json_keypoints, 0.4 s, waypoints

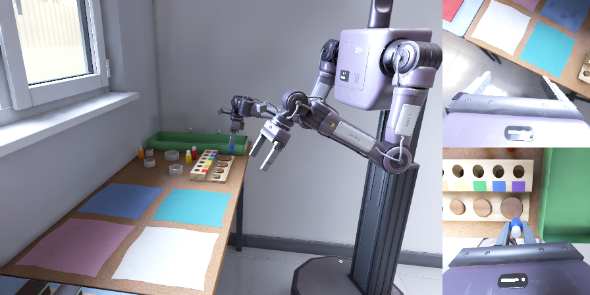R 472 -443 103, 16 -5 -99, -27 -96 0, 25. L 529 170 245, 50 -1 -87, 0 -100 1, 110. Base. Camera 831 1059 606, -19 -93 -33, -98 20 1
{"right": {"points": [452.3, -437.8, 221.0, 478.1, -421.9, 102.7, 466.1, -465.1, 102.8]}, "left": {"points": [469.1, 171.1, 349.4, 528.4, 105.3, 245.6, 529.0, 235.3, 244.9]}, "base": [0.0, 0.0, 0.000]}

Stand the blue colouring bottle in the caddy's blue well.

{"right": {"points": [552.2, -439.8, 221.2, 577.7, -425.2, 103.0, 566.6, -465.6, 103.1]}, "left": {"points": [469.1, 171.2, 349.4, 528.5, 105.4, 245.7, 529.0, 235.4, 244.9]}}
